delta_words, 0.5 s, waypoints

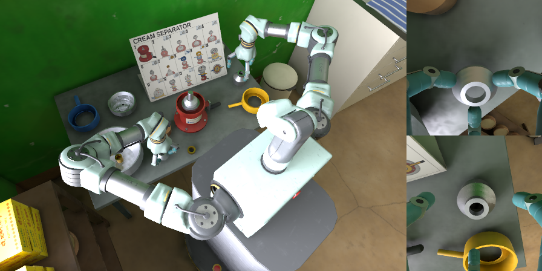R 214 964 900, -1 100 -1, 95 0 -32, 108, tips 0 -63 146, 53 31 147, -54 31 147. L -143 1024 469, 0 100 0, 98 0 19, 49, tips 0 33 136, 28 -16 134, -28 -15 133. Base. Camera 1055, 3 88 48, 100 -3 0

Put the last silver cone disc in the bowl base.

R right 4 down 5 away 4 tipaway 0 open 1t500500500i500500500m500500500 L right 22 up 122 away 36 tipaway 0 close 15t500494497i492505497m509505496 B500500500
